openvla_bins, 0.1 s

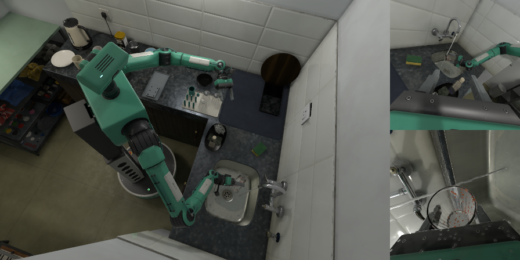R 295 366 1327, 92 31 25, -33 26 91, 67. L 201 -197 1257, 20 98 -7, -89 15 -43, 69. Base. Camera 2223, 4 -42 -91

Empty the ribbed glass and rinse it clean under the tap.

126 129 132 109 116 124 133 128 128 128 128 128 128 159 128 128 128
